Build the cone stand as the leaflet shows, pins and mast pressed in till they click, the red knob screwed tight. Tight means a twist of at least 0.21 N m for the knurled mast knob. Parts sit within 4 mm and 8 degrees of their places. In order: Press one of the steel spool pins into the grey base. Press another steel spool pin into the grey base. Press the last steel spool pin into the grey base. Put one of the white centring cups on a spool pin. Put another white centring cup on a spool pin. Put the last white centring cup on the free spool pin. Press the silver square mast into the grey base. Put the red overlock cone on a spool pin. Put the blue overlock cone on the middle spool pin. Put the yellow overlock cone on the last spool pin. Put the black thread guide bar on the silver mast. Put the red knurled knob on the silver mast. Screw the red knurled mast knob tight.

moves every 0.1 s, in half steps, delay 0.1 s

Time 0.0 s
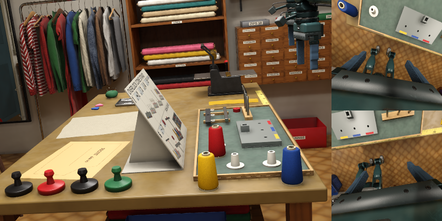C514 R620545639500600500500500600110e686492676 L601553556501600500500500600110e624506485

hold
B504498499
B513493496
B526485491
B538479487
B546474485
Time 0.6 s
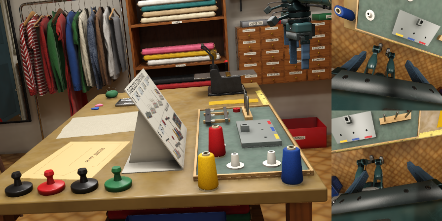C514 R614545645499600500502500600110e682492679 L594552561500600500502500600110e617506489

B550472484
B550472484
B546474485
B539478487
B529484490
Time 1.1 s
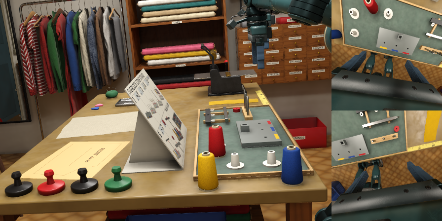C514 R593545666500600500508500600110e664492695 L568553584501600500508500600110e588506510

B516492494
hold
hold
hold
hold
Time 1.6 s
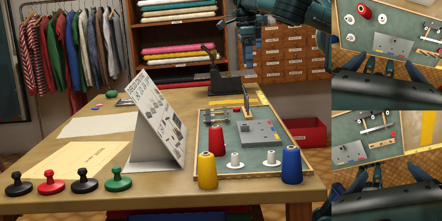C514 R589545670500600500509500600110e658492701 L563553589500600500510500600110e578506517

hold
hold
hold
L496502498
L480512484502500500500
L454532459
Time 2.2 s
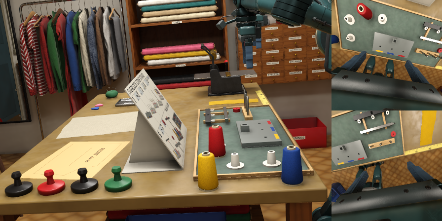C514 R589545671500600500509500600110e658492701 L562553589500600500510500600110e578506517

L427556427504500500500
L413578401
L419588387500500502500
L437584391498500502500
L457566412496500502500
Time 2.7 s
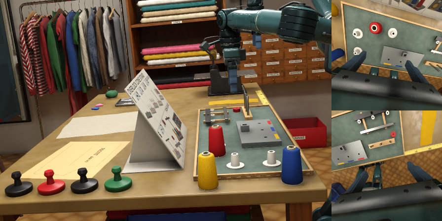C514 R589545671500600500509500600110e658492701 L545569568500600502510498600110e578518500

L479538450
L494514482498500500500
hold
hold
hold
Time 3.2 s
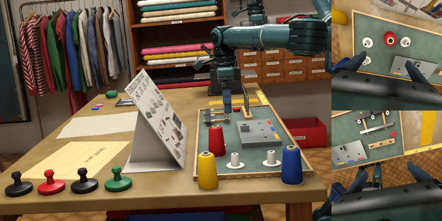C514 R589545671500600500509500600110e658492701 L539579555500600500510500599110e580524492

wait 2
L500500500
R502500504500502500500
R504500510498504502500
R506502516498506502500
R510502522498510502500e520512508
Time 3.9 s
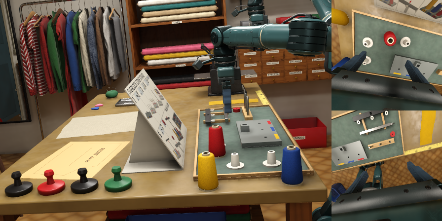C514 R590545672499600499511501599110e659493701 L539579555500600500510500600110e580523492

R512502526496512502500e526514510
R514506528494512504500e528522514
R514510530492514504500e530528516
R516512532492516504500e530534516
R516516532492516502500e530540518
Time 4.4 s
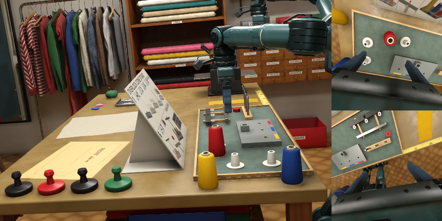C514 R593547680495600494523507597110e666498705 L539579555500600500510500600110e580523492

R516520528490516502500e528544518
R514526524488514502500e524550520
R512530516486512502500e520556520
R508534510486510502500e512558518
R504536504486508500500e504562518
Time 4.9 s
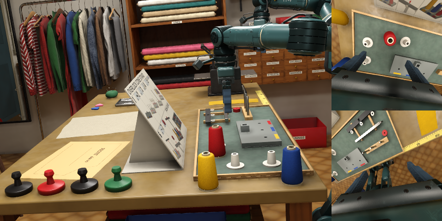C514 R597553686491598483536519591110e673512710 L539579555500600500510500600110e580523492

R498538496486504498500e494564518
R492538486486502498500e484562516
R486536478488500498500e476558514
R482534470492496498500e468558514
R478532466494492498500e460550510
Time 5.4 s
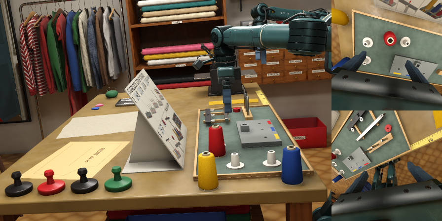C514 R595563683492595471539530587110e671529715 L539579555500600500510500600110e580524492

R474526460496490498500
R474522458498488498500e448536505
R473516456502486498500e446522501 Le500504502
R473512456504486498500e444512501
R471506452508484498500e434504497 Le500504500
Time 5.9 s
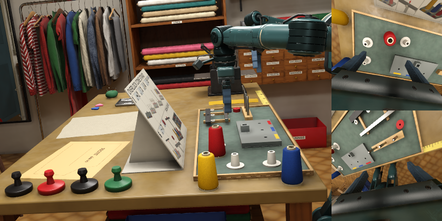C514 R589570673497595468530531590110e659539716 L539579555500600500510500600110e579524492

R474502458512486498500e438496495
R478500466514488500500e446488493 Le500500500
R480498470514488500500e452482491 Le500502500
R482496474516488502500e456478489
R484494478516490502500e460476488
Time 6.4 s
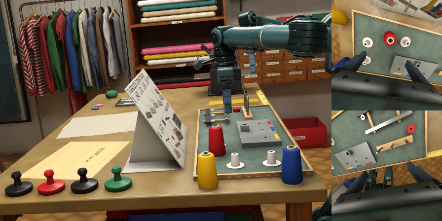C514 R582570663501598480518520596110e642538714 L539579555500600500510500600110e579524492

R488494484516492502500e466474488
R488494488514494502500e470476488
R490492490514494502500e476476490
R492492494512496502500e478476488
R494494496510498502500e486482492
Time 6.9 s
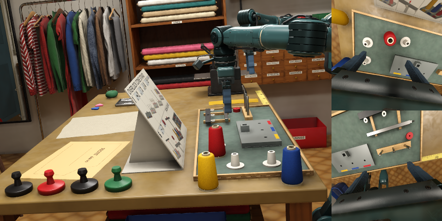C514 R579568659501600494511506599110e633531711 L539579555500600500510500600110e579524492

R494496498508498500500
R496496498506498500500
hold
R500500500
hold
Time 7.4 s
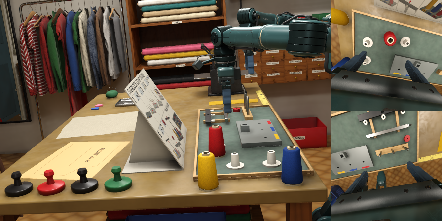C514 R578567658500600500510500600110e630528709 L539579555500600500510500600110e579524492

hold
R488518488500500500460 L508504486500500500460
R478540474500500500460 L520510470500500500460
R476570470502500500460e468510486 L531516448500500500460
R478590474500500500460 L541518432500500500460
R488580484500498502460 L545520429500500500460
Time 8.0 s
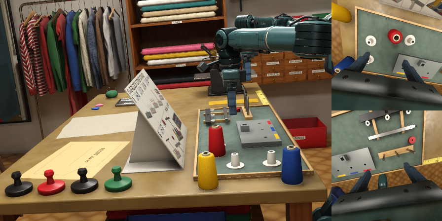C514 R574576654500600500510500599088e625530707 L543581548500600500510500600087e583525485

R496554494500498502460 L541520434498500498468
R500526498500500500462 L531514450
R498510500 L520508468
R498502500 L510504484
R500500500
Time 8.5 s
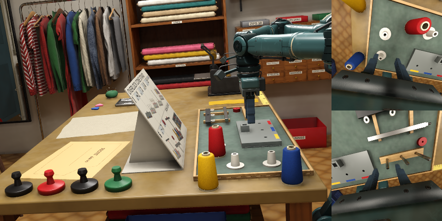C514 R572589652500600500510500600043e623534706 L553585533500600500510500600046e593528471

hold
hold
R504518502
R506538502
R504552502498500500500
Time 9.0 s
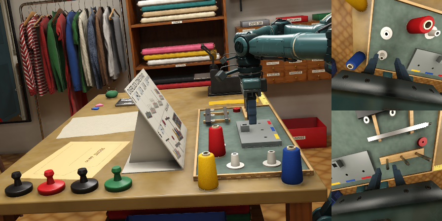C514 R572591652500600500510500600032e623534707 L554585533501600499510500600046e594529471

R502554502
R502548502
R500538500
R500520500
R500506500
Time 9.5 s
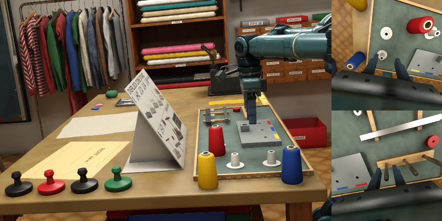C514 R573604652500600499510500599032e623539707 L554585533501600499510501600046e594529471

R500500500
R500500500500500500468
hold
hold
hold
hold
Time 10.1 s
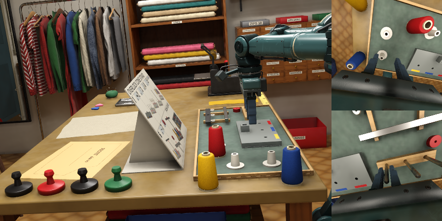C514 R573604652500600499510501599013e623540707 L554585533501600499510501600046e594529471

hold
hold
hold
R500480500
R500460498
R500450484e492476496 Le500500500
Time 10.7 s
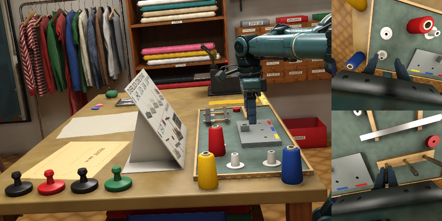C514 R573601652500600499510501600009e623539707 L554585533501600499510501600046e594529471

R500452464
R497462430
R497476402
R497488386500500502500
R499496382e419492429
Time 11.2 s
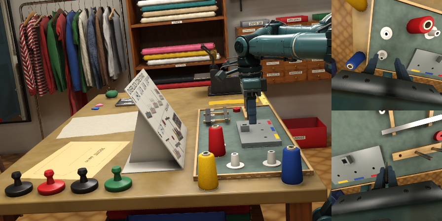C514 R573592635500600500510500600009e614534701 L554585533501600499510501600046e594529471

R499500382e423488421
R497502384
R497506384
R499508384
R499510390
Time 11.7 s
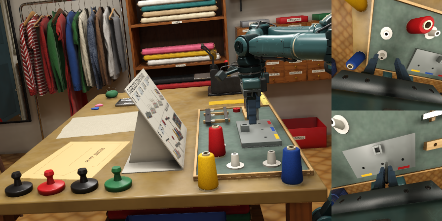C514 R573592602500600500510500600009e593533678 L554585533501600499510501600046e594529471

R497514402
R497516430500500502500
R500516460
R500510484
R500504496
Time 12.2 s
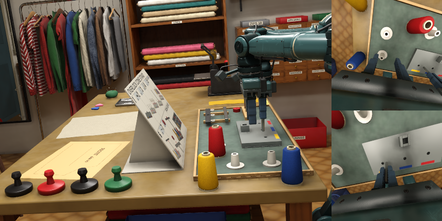C514 R573596583500600500510500599009e585535657 L554585533501600499510501600046e594529471

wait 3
R500500500
hold
hold
R502506486
R506512476
R504516482
R502516494498500500500
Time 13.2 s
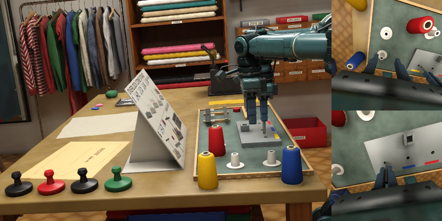C514 R573598580500600500510500599009e584537654 L554585533501600499510501600046e594529471

R502516500
R500516500
R500520500
R500522500
R500524500
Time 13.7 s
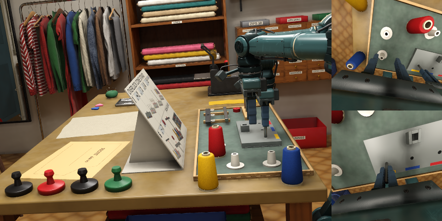C514 R574602579500600499510501599009e584539653 L554585533501600499510500600046e594529471

R500526500
R500524500
hold
R500524502500498498500
hold
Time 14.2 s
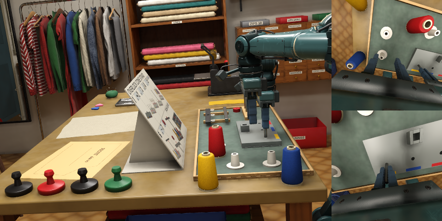C514 R574603579500600499510501599009e584540653 L554585533500600499510501600046e594529471

hold
R500516500
R500508500
R500502500
R500496500
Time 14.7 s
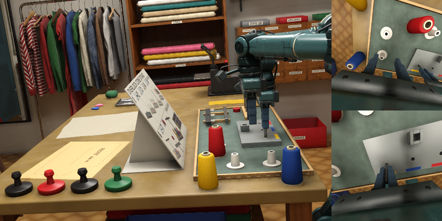C514 R574603579500600499509501600009e584540653 L554585533501600499510501600046e594529471

R500494500
hold
hold
R500500500
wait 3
R500500500500500500515
hold
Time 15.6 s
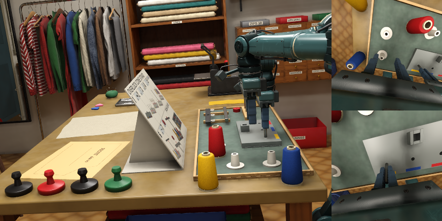C514 R574603579500600499509501600009e584540653 L554585533501600499510501600046e594529471

hold
hold
R500492500
R502470500
R502448500
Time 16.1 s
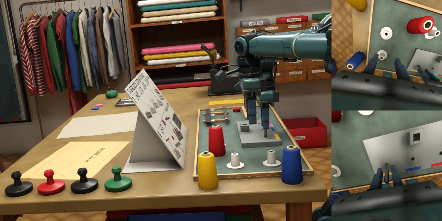C514 R574603579500600499509501600024e584539653 L554585533501600499510501600046e594529471

R500438500500502500500
R500442504500502500508
R500456518
R500472540
R501484576
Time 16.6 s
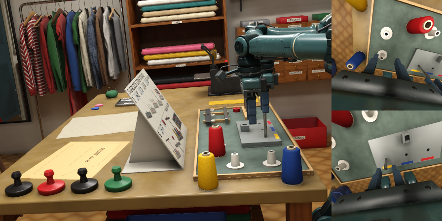C514 R574588581500600499510501600032e585532655 L554585533501600499510500600046e594529471

R503492604
R503496620
R503498624
R503502624502500498500
R503504624
